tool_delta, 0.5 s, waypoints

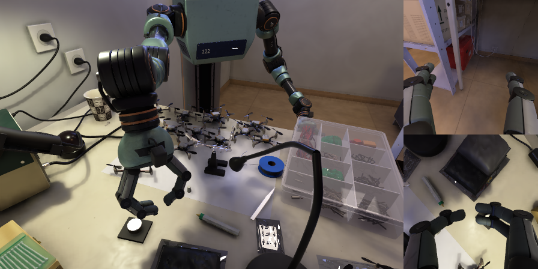R -75 327 263, 15 94 -32, -85 -4 -53, 15, tips 0 -17 129, 12 15 130, -12 15 130. L 476 590 818, -12 33 -94, -99 3 14, 126, tips 0 75 145, 12 -74 147, -12 -74 147. Camera 1134, 0 55 84, 100 1 0

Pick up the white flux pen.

R513457521506509434503t500499501i500502501m500502501 L500500500
